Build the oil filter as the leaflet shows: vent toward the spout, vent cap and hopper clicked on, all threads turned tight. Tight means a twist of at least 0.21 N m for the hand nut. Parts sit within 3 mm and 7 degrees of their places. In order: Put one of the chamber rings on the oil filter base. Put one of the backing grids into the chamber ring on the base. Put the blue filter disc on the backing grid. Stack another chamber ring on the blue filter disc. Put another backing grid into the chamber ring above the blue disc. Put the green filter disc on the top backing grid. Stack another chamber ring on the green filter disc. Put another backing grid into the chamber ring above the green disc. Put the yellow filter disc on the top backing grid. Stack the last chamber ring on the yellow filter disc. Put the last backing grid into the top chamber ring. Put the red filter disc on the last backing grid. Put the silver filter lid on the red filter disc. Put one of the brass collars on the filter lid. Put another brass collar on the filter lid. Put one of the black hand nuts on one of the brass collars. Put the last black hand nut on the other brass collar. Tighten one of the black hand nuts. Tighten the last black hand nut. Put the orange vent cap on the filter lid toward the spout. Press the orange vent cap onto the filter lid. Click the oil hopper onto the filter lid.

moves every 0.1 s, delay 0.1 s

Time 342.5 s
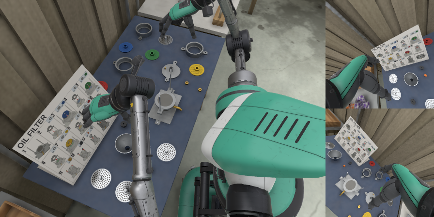C559 R512654426500600500401500513096t515488623i524605624m506606625r490540570l479539562e576677438 L457657340500600501599500486096t515512623i521394624m504394625r487393622l472396602e494637256

Rr500500498 Li501500500r500511501l500502501
Rr500500498l500500499 Li502500500m501500500r500542494l502524507
Rr500500498 Li502500500m502500500r502564467l506554496
Lr503552448l507562468
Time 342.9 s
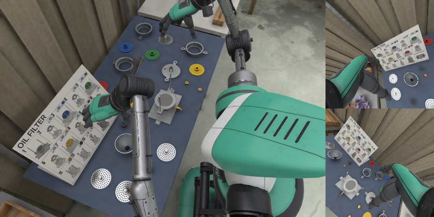C559 R512654426500600500401500513096t515488623i524605624m506606625r490540567l479539560e576677438 L457657340500600501599500486096t515512623i522395624m504394625r487409622l472402605e494637256

Lr502523455l504538454
Li501500500r501503476l502512463
Ll500499483
Lr500500497
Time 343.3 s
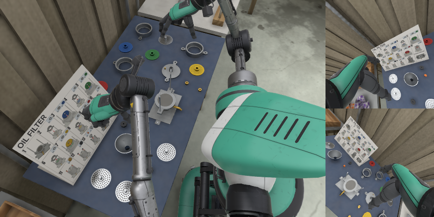C559 R512654426500600500401500513096t515488623i524605624m506606625r490540566l479539559e576677438 L457657340500600501599500486096t515512623i523394624m506394625r490460570l478461565e494637256

Lr500500498
R499500501
R498501503499500500500
R496502504499501500500
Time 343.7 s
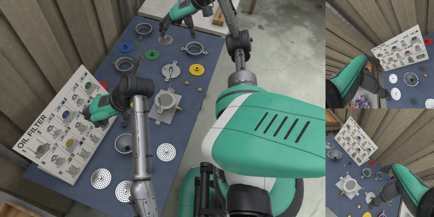C559 R512654426500600500401500513096t515488623i524605624m506606625r490540566l479539559e576677438 L457657340500600501599500486096t515512623i524395624m506394625r490460567l478461560e494637256

R494504506498501501500
R493505508498501501500
R491506509498501501500
R489507510498501500500e495505501 Le500500500
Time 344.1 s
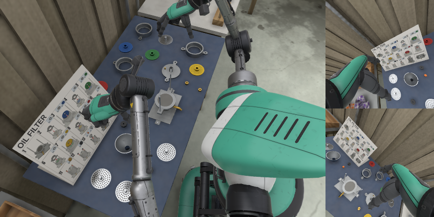C559 R509656429499600498401499515096t515488623i524605624m506606625r490540566l479539559e576678438 L457657340500600501599500486096t515512623i524395624m506394625r490460567l478461560e494637256

R487508511497501500500e492507501 Le500500500
R484508511497501501500e492507501 Le500500500
R482510511498501501500e493506500
R482511510498501501500e492506500 Le500500500
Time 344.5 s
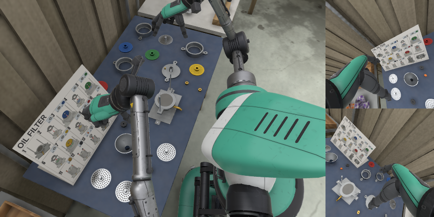C559 R503659433498600494401499516096t515488623i524605624m506606625r490540566l479539559e574680439 L457657340500600501599500486096t515512623i524395624m506394625r490460567l478461560e494637256

R481511509e492506500
R479514508499501500500e489506501
R478508507e489503500
R478512506500500500500e487504500
